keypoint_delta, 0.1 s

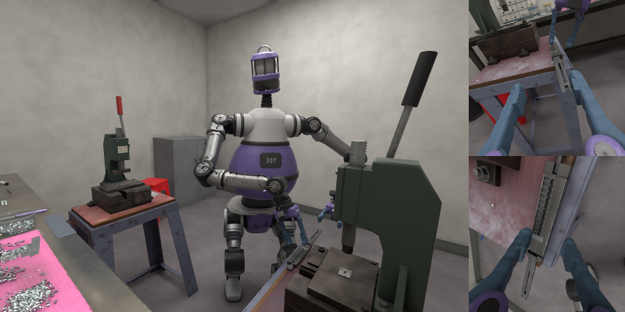R 233 418 707, 33 91 -26, -71 42 56, 44. L 418 413 852, -62 14 -77, -78 -2 62, 64. Camera 1107, 0 16 99, 100 -1 0

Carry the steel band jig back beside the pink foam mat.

R517507487490509508487502510 L507455484476534527532534483
